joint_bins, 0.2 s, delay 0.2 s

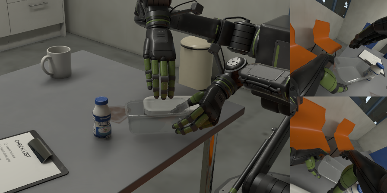R joints 110 52 -83 97 104 -74 3, 494 -185 144, -1 1 -100, 71 71 0, 96, tips 15 -18 119, 21 112 121, 4 112 122, -13 113 119, -28 109 99. L joints 96 -2 -97 106 -150 98 -7, 485 -149 53, 59 -61 -52, -72 -69 0, 68, tips 14 -3 125, 23 -87 125, 5 -86 125, -10 -43 56, -22 -42 51. Torso joints 126. Camera 1236 392 562, -68 -59 -44, -66 75 2

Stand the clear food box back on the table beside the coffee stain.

128 127 128 127 128 128 128 255 128 128 128 128 128 128 128 128 128 128 128 128 128 128 128 128 128 128 128 128 128 128 141 128 128 128 128 128 128 128 128 128 128 128 128 128 128 128 128
